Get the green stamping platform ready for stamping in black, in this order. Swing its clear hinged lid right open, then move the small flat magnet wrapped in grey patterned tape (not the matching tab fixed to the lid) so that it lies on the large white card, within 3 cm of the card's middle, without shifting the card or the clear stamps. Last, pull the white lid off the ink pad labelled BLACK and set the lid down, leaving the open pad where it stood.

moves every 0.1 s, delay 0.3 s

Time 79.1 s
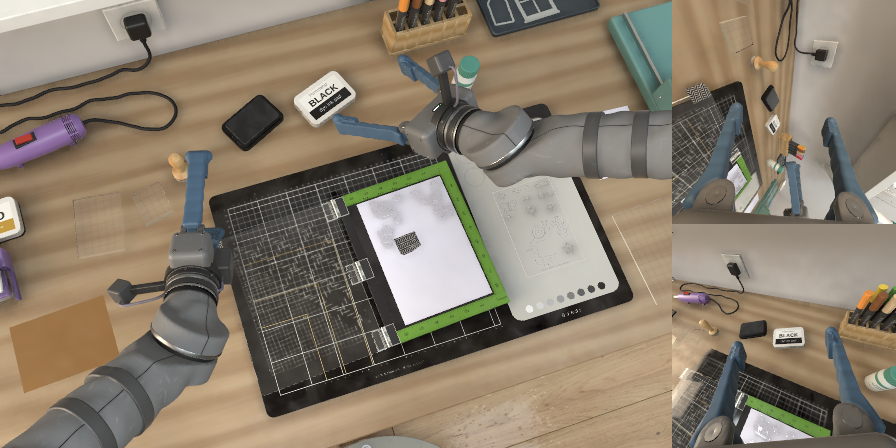C572 R519714371441556559571500571124e625636308 L460714331496550586498414550124e428632216

done
